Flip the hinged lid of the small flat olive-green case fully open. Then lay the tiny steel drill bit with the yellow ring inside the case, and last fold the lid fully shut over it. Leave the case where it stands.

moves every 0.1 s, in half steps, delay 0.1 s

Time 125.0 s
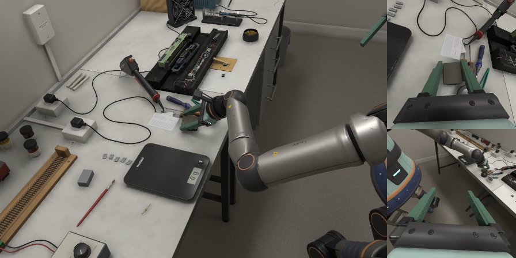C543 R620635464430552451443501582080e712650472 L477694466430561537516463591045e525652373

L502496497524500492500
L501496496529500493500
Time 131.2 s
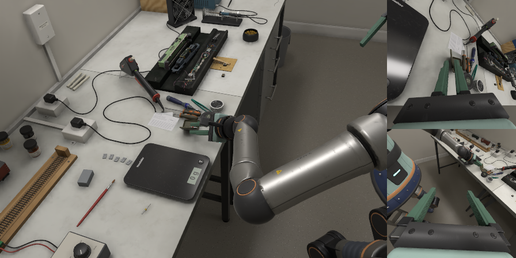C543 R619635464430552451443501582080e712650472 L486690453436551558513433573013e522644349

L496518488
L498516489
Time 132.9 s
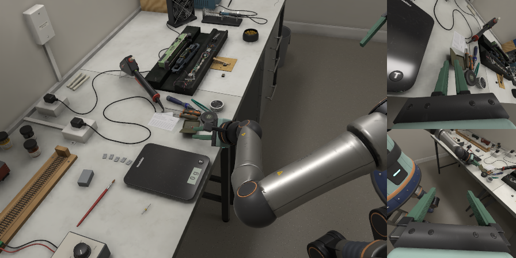C543 R619635464430552451443501582080e712650472 L489690447436551557512433574015e521640345

L486488445482482491500
L472490438478478490500
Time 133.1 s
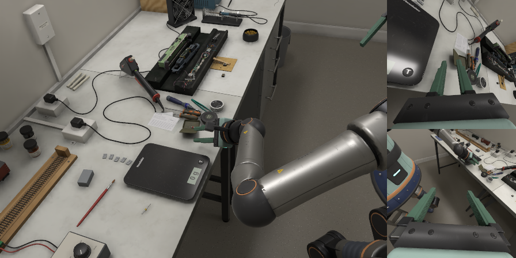C543 R619635464430552451443501582080e712650472 L488689441434557550505438578029e520636343

L462492434474474488500
L458494429473472487500
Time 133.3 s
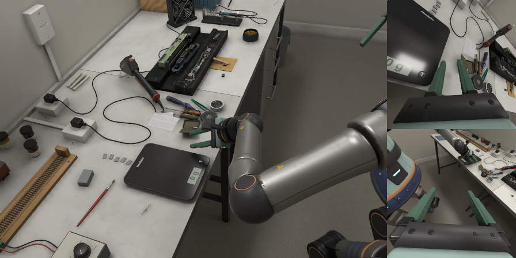C543 R619635464430552451443501582080e712650472 L485688436433562541498443582029e519634343

L456494425470472487500
L455496420469470489500
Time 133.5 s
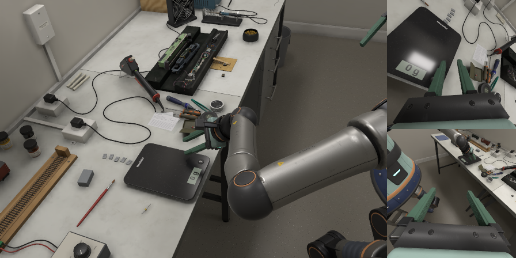C543 R619635464430552451443501582080e712650472 L480687428432569527486452587029e518631343

L453496418469468492500
L449498414468466493500
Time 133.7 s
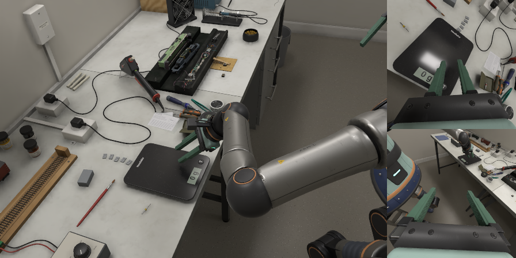C543 R619635464430552451443501582080e712650472 L475687419433573511475463589029e518629343

L451502415467466495500
L453504416468466498500
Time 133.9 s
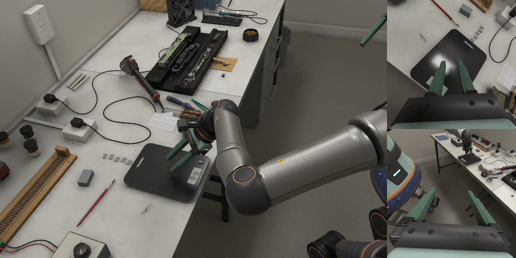C543 R619635464430552451443501582080e712650472 L468687408435575490460477589029e517629344

L453506416468468501500
L456506422470470502500
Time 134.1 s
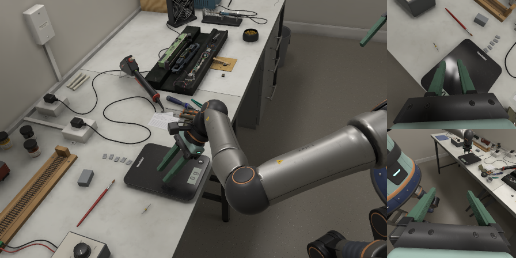C543 R619635464430552451443501582080e712650472 L464687401437574477451485586029e517631345

L462504431473474504500
L471504450479480503500
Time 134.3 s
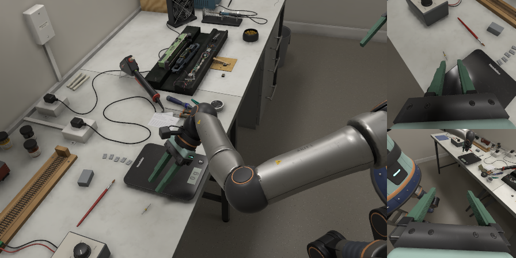C543 R619635464430552451443501582080e712650472 L460688393440571462442494581029e517633348

L481502468487486501500
L491500484
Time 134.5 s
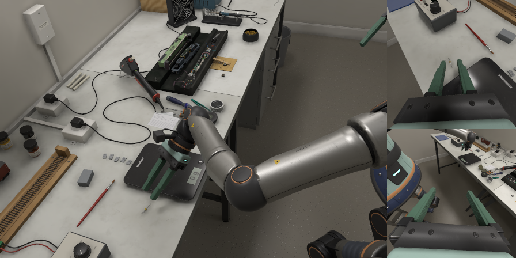C543 R619635464430552451443501582080e712650472 L457688388443568454437499577029e518635350

L498500496
hold
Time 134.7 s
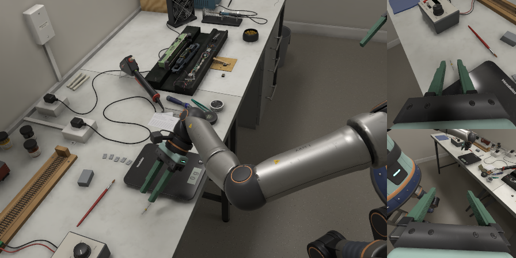C543 R619635464430552451443501582080e712650472 L456688386443567452435500576029e518635351

hold
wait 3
L496512495499500502497
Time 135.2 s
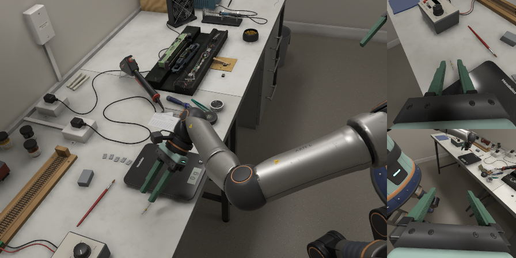C543 R619635464430552451443501582080e712650472 L456688387443567452436500576029e518635351

L492524490500498500500
L487534487500498500497
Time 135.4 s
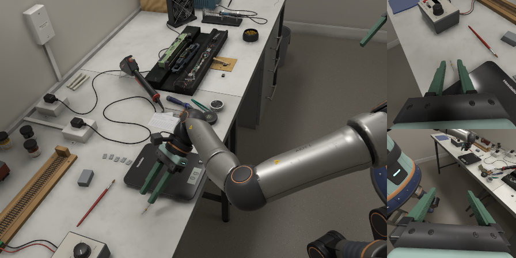C543 R619635464430552451443501582080e712650472 L456691385443567452435500576026e518636351

L486536486500498500497
L491532489500498500500
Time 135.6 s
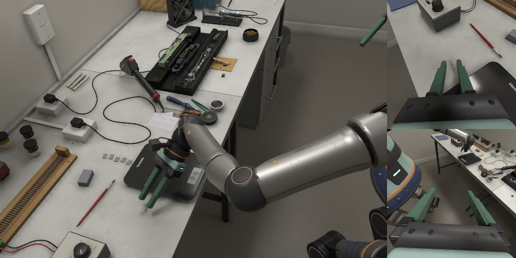C543 R619635464430552451443501582080e712650472 L454694384444566451434500576023e518638351

L494524494500500500497
L497514498500500500500
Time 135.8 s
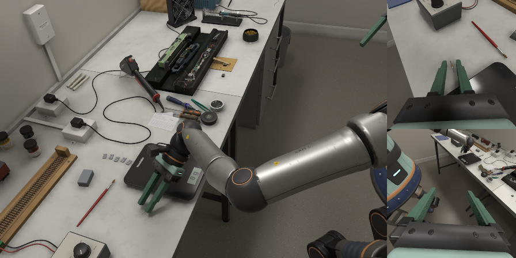C543 R619635464430552451443501582080e712650472 L453697383444567451434500575020e519639352

L498508499500500500496
hold
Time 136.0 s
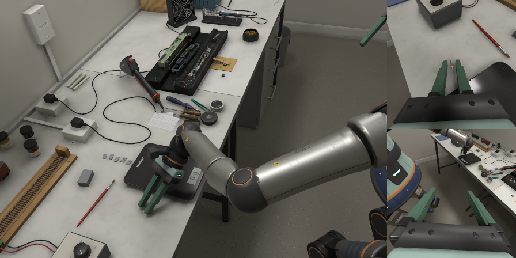C543 R619635464430552451443501582080e712650472 L453698383444567451434500575016e519639352

hold
L500502500500500500497
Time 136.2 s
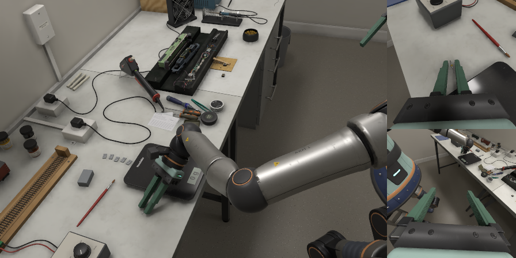C543 R619635464430552451443501582080e712650472 L453698383444566451434500575016e519639352

hold
L500502500500500500497
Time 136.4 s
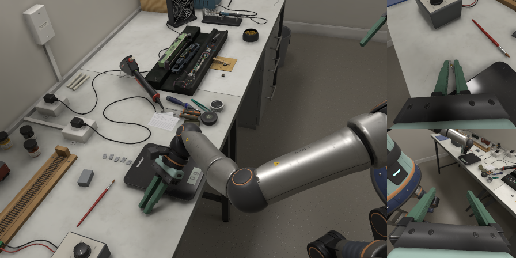C543 R619635464430552451443501582080e712650472 L453698383444566451434500575013e519639352

hold
L501500498500500500497
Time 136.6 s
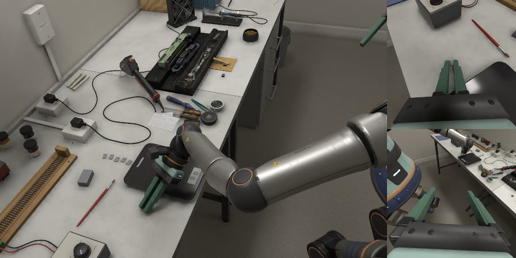C543 R619635464430552451443501582080e712650472 L453698383443566451434500575010e519639352

hold
L498500499501500498497
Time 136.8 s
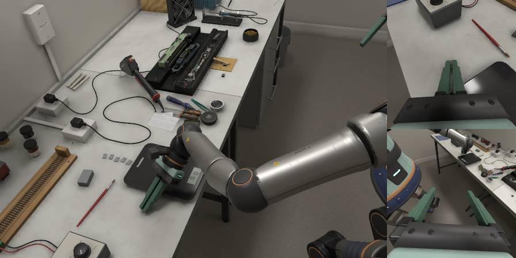C543 R619635464430552451443501582080e712650472 L453698383443566451434500575005e519639352

hold
hold
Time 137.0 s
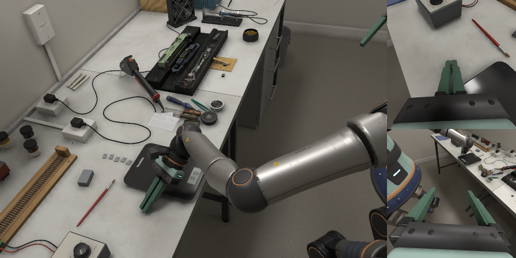C543 R619635464430552451443501582080e712650472 L453698383444567451434500575004e519639352

L500488500500500500506
L500472500
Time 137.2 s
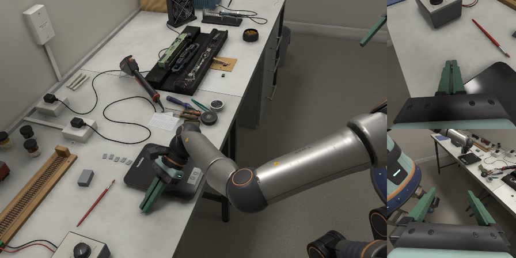C543 R619635464430552451443501582080e712650472 L453698383444567451434500575004e519639352

L502450504
L506440513500504500500
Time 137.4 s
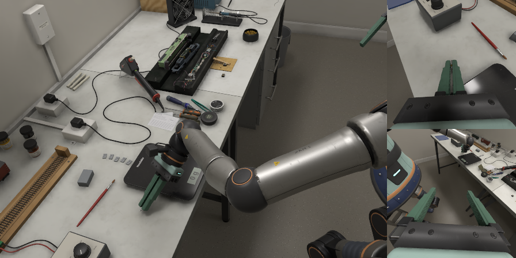C543 R619635464430552451443501582080e712650472 L453694383444567451434500575005e518638351

L514456536499510497500
L527478561502518494500
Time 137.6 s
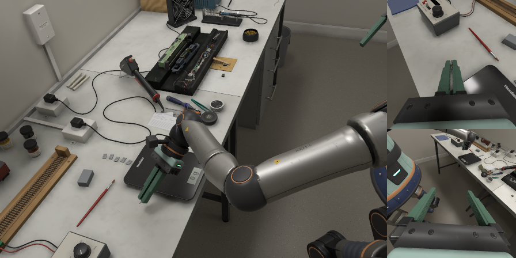C543 R619635464430552451443501582080e712650472 L454688385443567453436500577005e518635350

L533494580503524492506
L534500583504526493500
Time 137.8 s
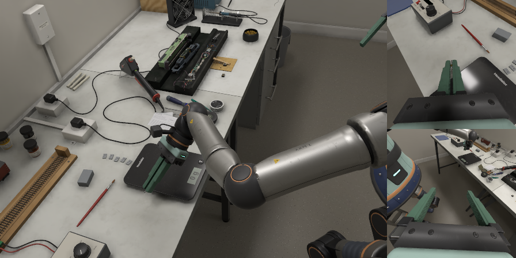C543 R619635464430552451443501582080e712650472 L457686393441569458442501582005e517635351

L536502587504526493500
L538502590504528493500
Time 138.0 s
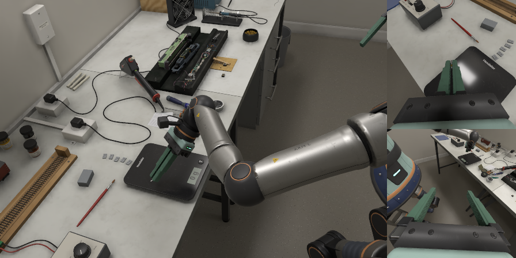C543 R619635464430552451443501582080e712650472 L462686404439572467453501588005e518638356

L541502594504530493500
L542502595502530497500
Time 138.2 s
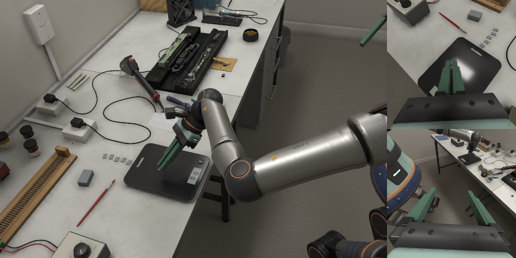C543 R619635464430552451443501582080e712650472 L466686412438573473461501592005e518639358

L542502600503530499500
L544502604502532501500
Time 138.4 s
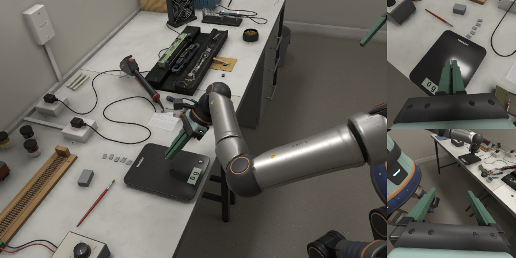C543 R619635464430552451443501582080e712650472 L471687426435574482474500597005e519643366

L543502601502532504500
L543502598501530506500
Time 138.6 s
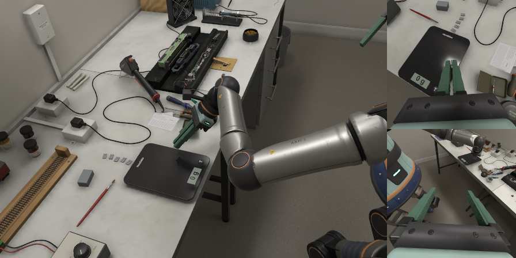C543 R619635464430552451443501582080e712650472 L476687437433573490486500599005e521645371

L543500598500530507500
L541500597501530510500
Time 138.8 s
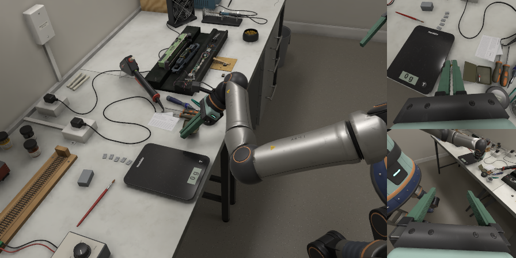C543 R619635464430552451443501582080e712650472 L480687445431572496494500600005e522646374

L537502585501528510500
L532502574500524507500
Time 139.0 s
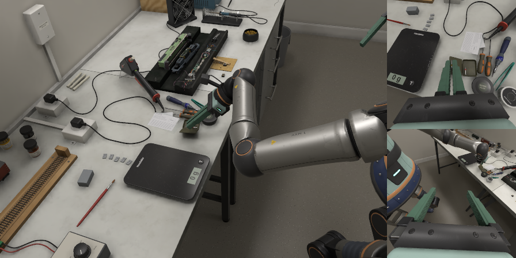C543 R619635464430552451443501582080e712650472 L485687457428569505507500600005e525648383

L523500556501518506500
L516500537501512503500
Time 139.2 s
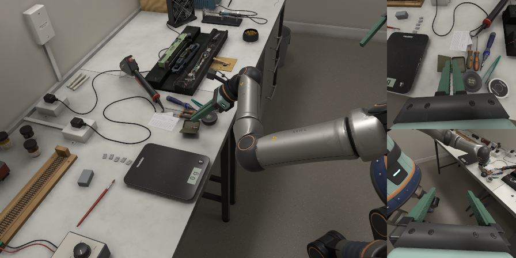C543 R619635464430552451443501582080e712650472 L488687463427568510513500599005e526649385

L508500517
hold
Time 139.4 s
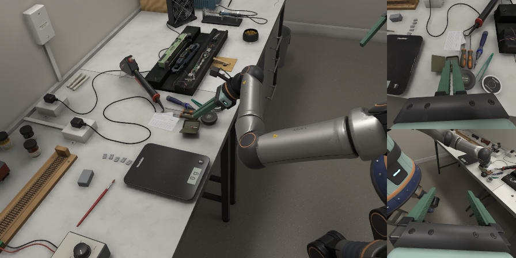C543 R619635464430552451443501582080e712650472 L489687466427567512517500599005e527649387

hold
hold
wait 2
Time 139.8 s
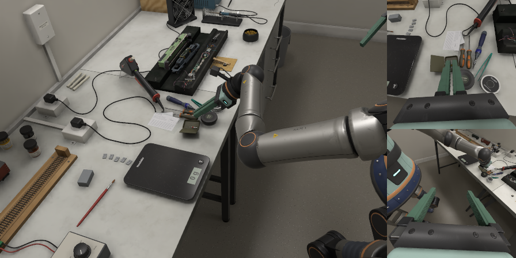C543 R619635464430552451443501582080e712650472 L489687466427567512517500599005e527649387

L492512502
L481522504500498500500
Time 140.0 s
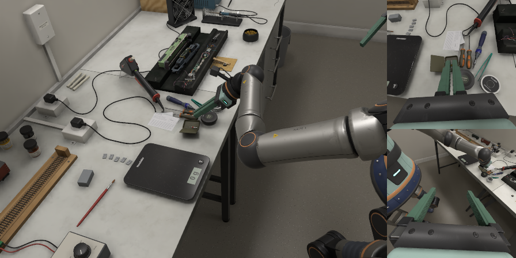C543 R619635464430552451443501582080e712650472 L488688466427567512517500599005e527649388

L474530507
L474534507502498501500
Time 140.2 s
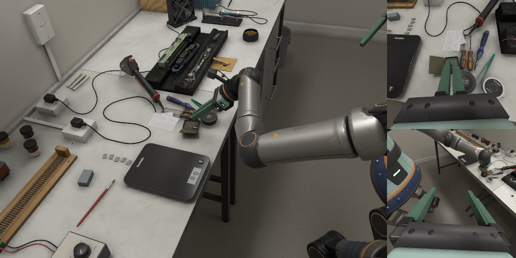C543 R619635464430552451443501582080e712650472 L485691467427567511516500599005e528650388

L481532504
L489526502
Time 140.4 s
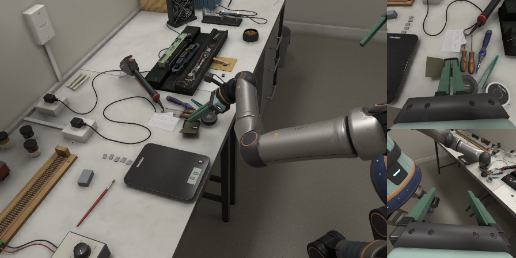C543 R619635464430552451443501582080e712650472 L483694467426567511515500599005e528650389

L496516502500500500500
L500510500
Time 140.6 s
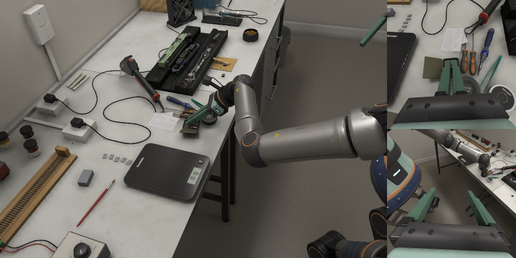C543 R619635464430552451443501582080e712650472 L482697467426567511515500599005e529651390

L500504500
L500502500500500500510
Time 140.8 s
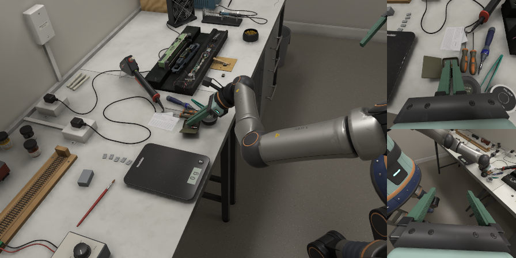C543 R619635464430552451443501582080e712650472 L482698467426567511515500599005e529651390

L500500500500500500506
hold
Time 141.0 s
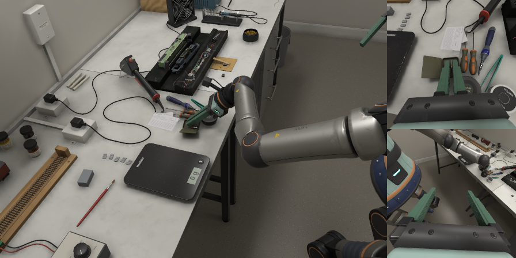C543 R619635464430552451443501582080e712650472 L482698467426567511515500599011e529651390

hold
L500498500
L502492501
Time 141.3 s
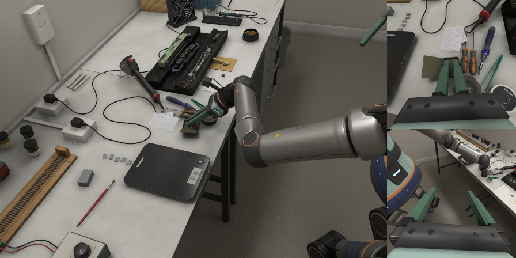C543 R619635464430552451443501582080e712650472 L482698467426567511515500599011e529651390

L504484501500500500514
L514474497504500501500
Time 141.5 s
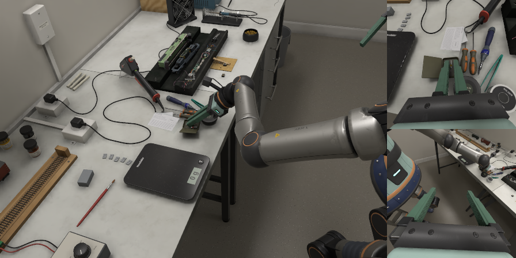C543 R619635464430552451443501582080e712650472 L483696467426567511515500599011e529651390

L526468493511500498500
L537468481528500494500
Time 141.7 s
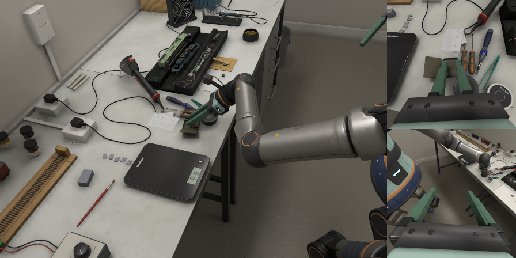C543 R619635464430552451443501582080e712650472 L485693467426566513515498599025e528651387

L540472464543500493500
L528486447557500490500
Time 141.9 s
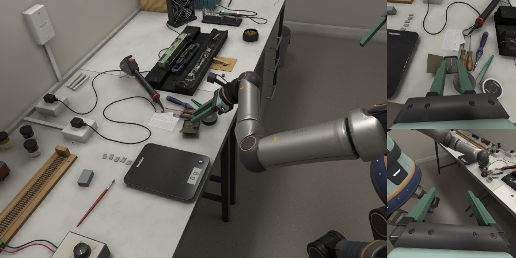C543 R619635464430552451443501582080e712650472 L488691465427566518515489598025e527651383

L515498433567500487500
L507504435565500488500
